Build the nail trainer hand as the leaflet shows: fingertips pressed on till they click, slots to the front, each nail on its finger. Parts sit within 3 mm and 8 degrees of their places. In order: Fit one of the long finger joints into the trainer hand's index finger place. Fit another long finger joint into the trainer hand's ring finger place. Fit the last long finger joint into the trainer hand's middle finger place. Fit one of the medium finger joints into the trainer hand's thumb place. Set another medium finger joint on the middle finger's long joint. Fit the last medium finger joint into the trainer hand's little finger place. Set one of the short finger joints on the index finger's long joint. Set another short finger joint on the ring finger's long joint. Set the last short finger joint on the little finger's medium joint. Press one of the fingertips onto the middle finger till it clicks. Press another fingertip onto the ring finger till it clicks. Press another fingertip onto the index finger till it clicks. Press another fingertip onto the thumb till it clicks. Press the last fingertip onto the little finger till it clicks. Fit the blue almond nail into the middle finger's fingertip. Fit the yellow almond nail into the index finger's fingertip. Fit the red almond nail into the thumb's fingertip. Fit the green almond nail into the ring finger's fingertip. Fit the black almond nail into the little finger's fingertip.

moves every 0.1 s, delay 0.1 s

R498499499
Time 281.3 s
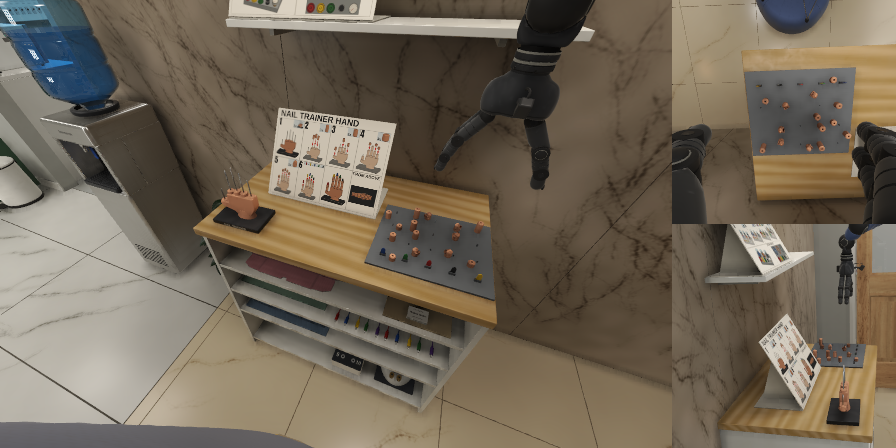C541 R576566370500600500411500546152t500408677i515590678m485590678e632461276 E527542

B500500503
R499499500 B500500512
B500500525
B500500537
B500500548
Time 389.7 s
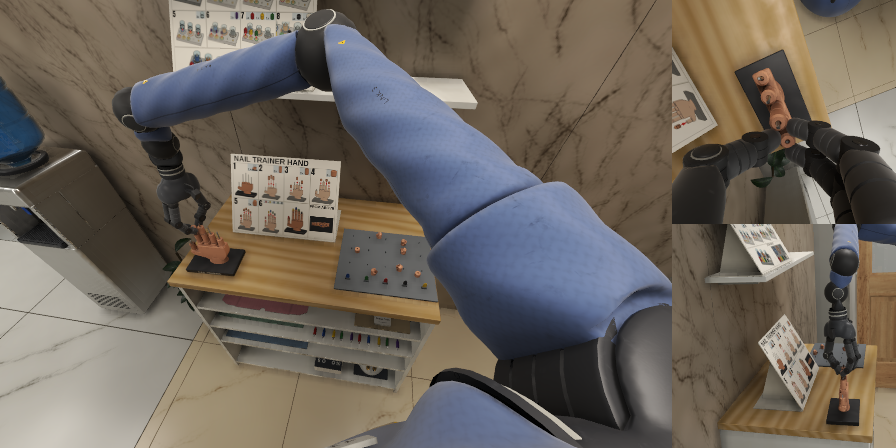C543 R388640397496600494445493417004t500486676i515512678m485512678e496524385 E474543

R499504498t500502499i500499499m500498499
Rt500499500i500501500m500501500
R500499498t500498500i500502500m500502500
Rt500497500i500503500m500503500
Rt500496500i500504500m500504500
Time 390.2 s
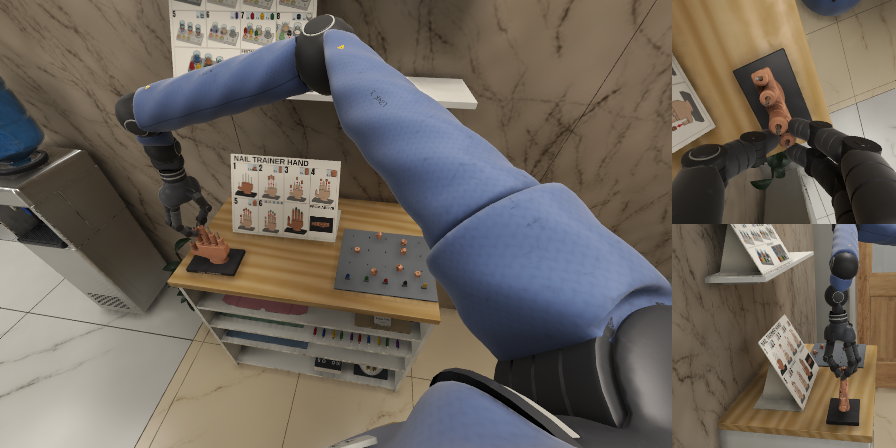C543 R388641397495600494445493417009t500483676i515514678m485514678e496525385 E474543

hold
Rt500499500i500503500m500503500
Rm500502500
Rt500499500i500502500
Rt500499500
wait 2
R500490499t500497500i500503500m500503500
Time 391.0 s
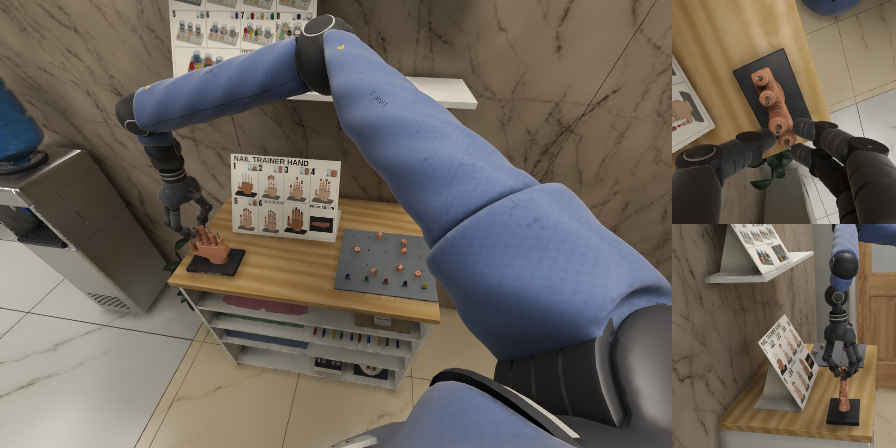C543 R388641397495600494445493417017t500479676i515519678m485518678e496525385 E474543

R501482499
R508478498500499500500e506485499
R518479497500498500500e514484502
R531482496500496500500
R542488495500495500500
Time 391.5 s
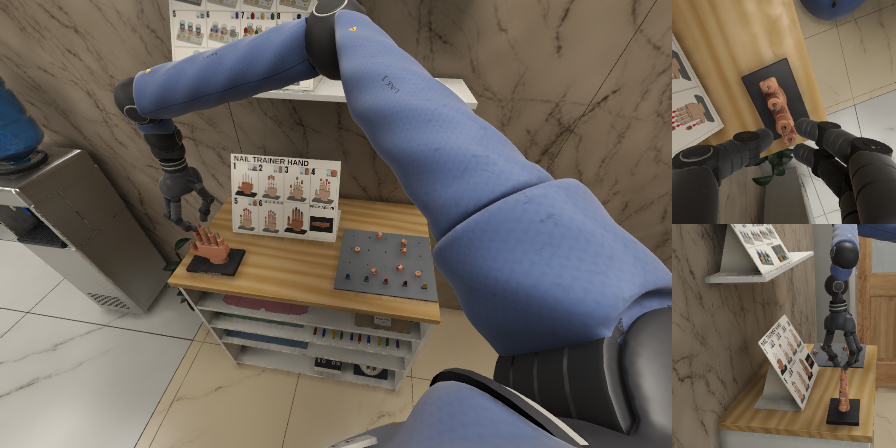C543 R396632397495600495448493415022t500477676i515522678m485521678e505517386 E474543

R549498494500494499500
R552507494500493499500
R552512494499493499500
R553512494499494499500e545503509
R553511493499494499500e546502507
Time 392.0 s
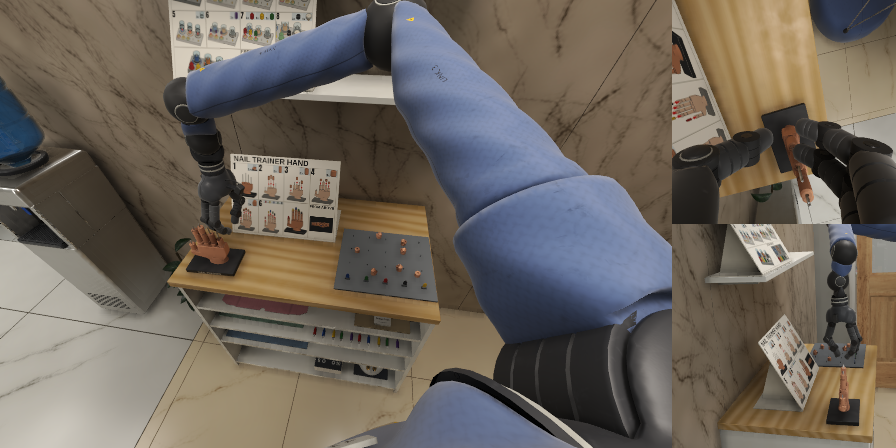C543 R423636394496600494458493410022t500477676i515522678m485521678e530516392 E474543

R552510493500493500500e545502505
R553511494500493500500
R553511494500494499500
R553512494499494499500
R552511494500493499500e545505499
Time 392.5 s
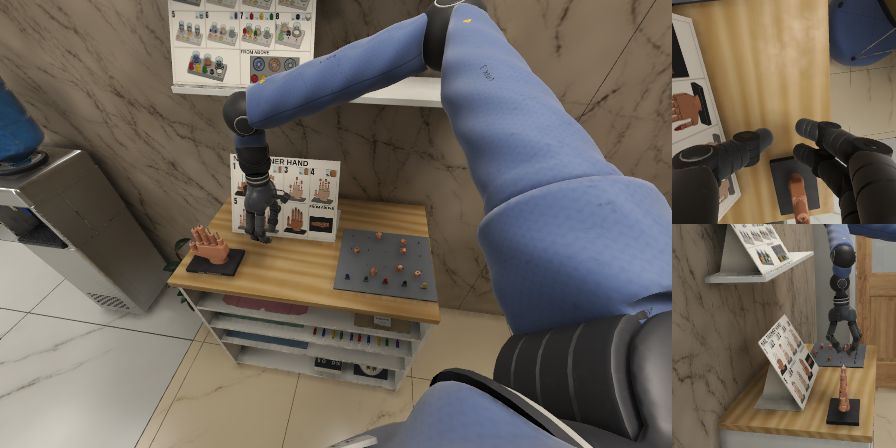C543 R449641392497600494468494405022t500477676i515522678m485521678e550517394 E474543

R553511494500493499500e545504497
R553511494500494499500e546504495
R552511493499494499500
R553510494500493499500
R553510494500493500500
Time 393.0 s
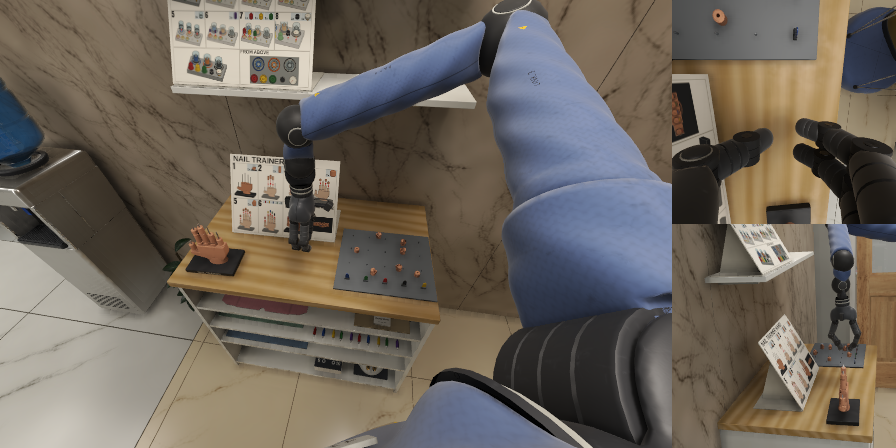C543 R480649390498600494482494402022t500477676i515522678m485521678e581520391 E474543

R553511494500494500500e549508487
R552511494500494499500
R552511494500494499500
R553511494500494499500
R553511494500493499500e548511480
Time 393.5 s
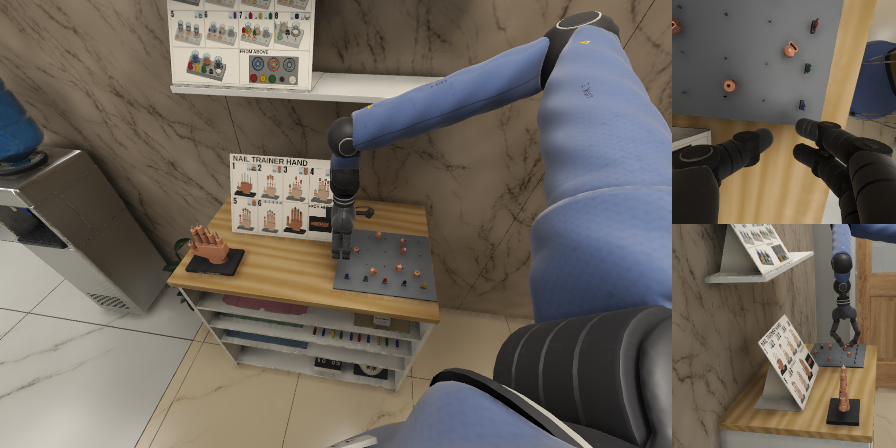C543 R506655388499600494492494401022t500477676i515522678m485521678e602524385 E474543

R552511494500493499500e546510478
R552511494500494499500e547513475
R553511494500494499500e548516472
R553510494500493499500e549517469
R553511495500493499500e547518467
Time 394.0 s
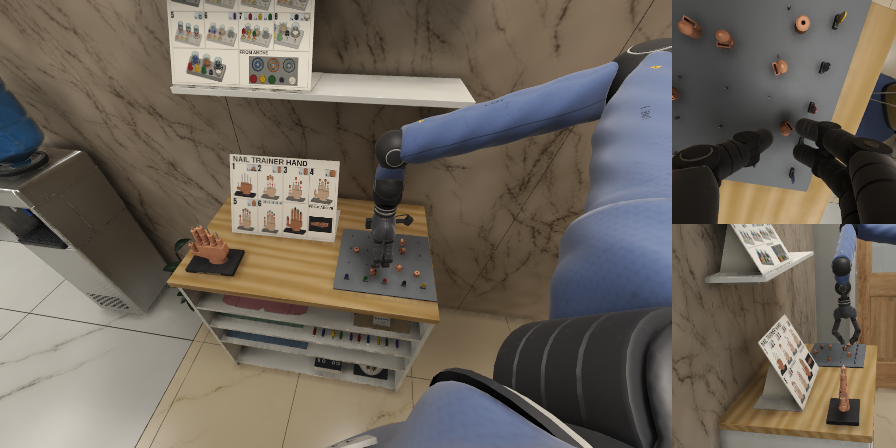C543 R535662385500600494504494400022t500477676i515522678m485521678e628531372 E474543

R552511494500494499500e546525464
R551511494500494499500e546530461
R548511494500494499500
R535510496500496499500
R520509497500498499500e515516484
